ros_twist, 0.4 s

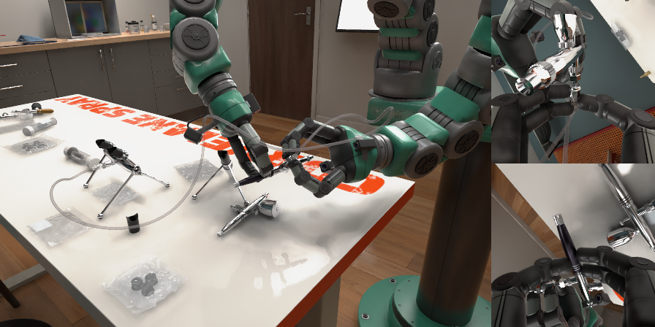R 695 -269 94, 7 61 -79, -63 -59 -51, 6, tips 0 -10 128, 12 11 130, -12 16 133. L 698 -231 136, 83 -54 12, 44 52 -73, 3, tips 0 12 128, 12 -10 130, -12 -6 130. Camera 1137 4 345, -75 -53 -40, -57 82 -3

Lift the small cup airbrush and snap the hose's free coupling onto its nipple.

right_twist: {linear: {x: 0.000, y: 0.000, z: 0.000}, angular: {x: 0.00, y: 0.00, z: 0.00}}
right_gripper: {position: 0.000}
right_thumb: {thumb_x: 0.000, thumb_y: 0.000, thumb_z: 0.000}
right_index: {index_x: 0.000, index_y: 0.000, index_z: 0.000}
right_middle: {middle_x: 0.000, middle_y: 0.000, middle_z: 0.000}
left_twist: {linear: {x: -0.011, y: -0.005, z: -0.005}, angular: {x: 0.00, y: -0.06, z: 0.06}}
left_gripper: {position: 0.000}
left_thumb: {thumb_x: 0.000, thumb_y: 0.000, thumb_z: 0.000}
left_index: {index_x: 0.000, index_y: 0.000, index_z: 0.000}
left_middle: {middle_x: 0.000, middle_y: 0.000, middle_z: 0.000}
